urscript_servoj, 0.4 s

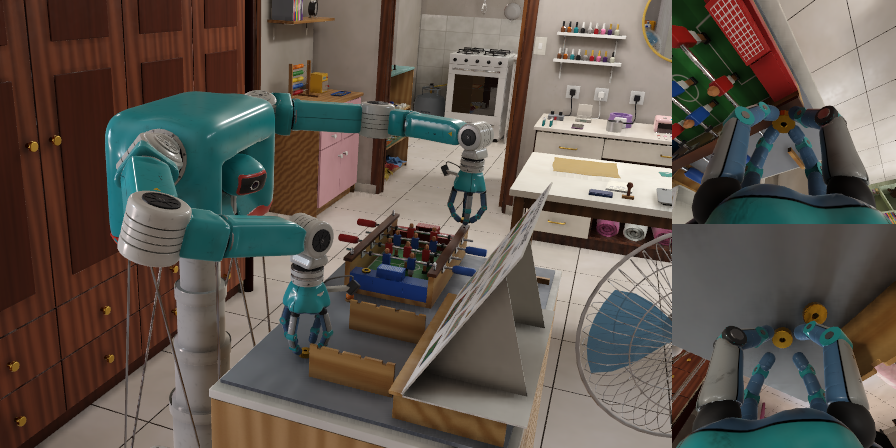R joints 56 76 -67 122 -100 78 -16, 372 -324 38, 1 0 -100, -26 -96 0, 34, tips 0 -24 124, 24 0 123, 0 24 123, -24 0 123. L joints 80 42 -67 53 -92 91 124, 603 290 117, -1 -2 -100, -14 99 -1, 19, tips 0 16 123, 16 0 123, 0 -16 123, -16 0 122. Torso joints 487. Base. Camera 701 -1417 675, -24 91 -33, 96 26 4
servoj([0.9828, 1.3277, -1.1732, 2.1284, -1.7418, 1.3564, -0.2788]) # right
rq_move(186) # right
set_thumb([0.000, -0.024, 0.124]) # right
set_index([0.024, 0.000, 0.123]) # right
set_middle([0.000, 0.024, 0.123]) # right
set_ring([-0.024, 0.000, 0.123]) # right
servoj([1.3896, 0.7411, -1.1679, 0.9311, -1.6125, 1.5900, 2.1664]) # left
rq_move(216) # left
set_thumb([0.000, 0.016, 0.123]) # left
set_index([0.016, 0.000, 0.123]) # left
set_middle([0.000, -0.016, 0.123]) # left
set_ring([-0.016, 0.000, 0.122]) # left
set_torso([0.487])
set_base([0.000, 0.000, 0.0000])

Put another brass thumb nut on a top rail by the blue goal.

servoj([0.9816, 1.3222, -1.1875, 2.1359, -1.7615, 1.3455, -0.5304]) # right
set_ring([-0.025, 0.000, 0.123]) # right
servoj([1.3897, 0.7416, -1.1678, 0.9324, -1.6122, 1.5903, 2.1673]) # left
rq_move(247) # left
set_thumb([0.000, 0.005, 0.117]) # left
set_index([0.001, 0.002, 0.115]) # left
set_middle([0.001, -0.001, 0.116]) # left
set_ring([-0.002, 0.002, 0.115]) # left
set_base([0.000, 0.000, 0.0002])
